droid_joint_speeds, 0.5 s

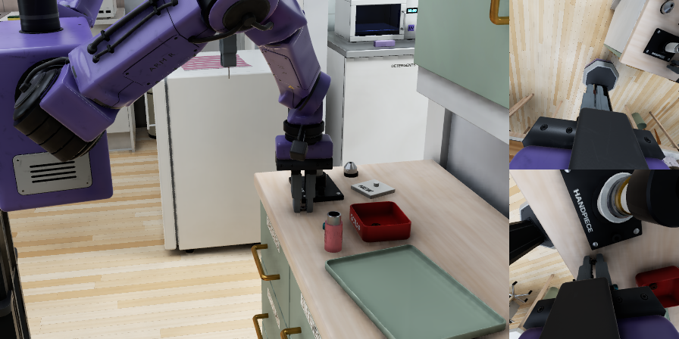R joints 134 27 37 113 -42 -62 -1, 454 -145 12, 0 0 -100, 96 -27 0, 11. L joints 152 41 53 114 -16 -101 87, 403 157 217, 0 0 -100, 0 -100 0, 5. Torso joints 777. Base. Camera 90 -1077 467, 26 89 -36, 96 -29 -2

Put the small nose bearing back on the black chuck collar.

[0.17, 0.04, 0.07, -0.01, 0.23, -0.23, -0.01, 1.00, 0.00, 0.00, 0.00, 0.00, 0.00, 0.00, 0.00, 1.00, 0.000, 0.000, 0.000, 0.000]
